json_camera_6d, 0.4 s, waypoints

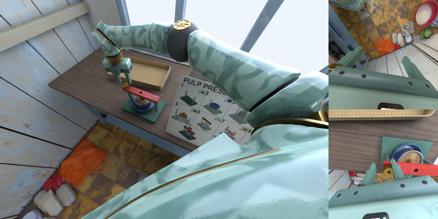R -205 -145 569, 1 54 84, 99 8 -6, 40. L -599 224 128, 0 53 85, -88 40 -25, 110. Base. Head -28 58. Camera 557, 0 -53 -85
{"right": {"position": [-0.205, -0.145, 0.569], "rotation": [0.104, -0.836, 0.539, 0.995, 0.083, -0.063], "gripper": 0.040}, "left": {"position": [-0.599, 0.224, 0.128], "rotation": [0.471, 0.747, -0.469, -0.882, 0.399, -0.249], "gripper": 0.110}, "base": [0.000, 0.000, 0.000], "head": [-0.490, 1.012]}

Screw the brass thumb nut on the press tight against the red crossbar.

{"right": {"position": [-0.212, -0.111, 0.547], "rotation": [0.105, -0.835, 0.540, 0.994, 0.085, -0.062], "gripper": 0.040}, "left": {"position": [-0.599, 0.224, 0.127], "rotation": [0.471, 0.747, -0.469, -0.882, 0.399, -0.249], "gripper": 0.110}, "base": [0.000, 0.000, 0.000], "head": [-0.487, 1.012]}
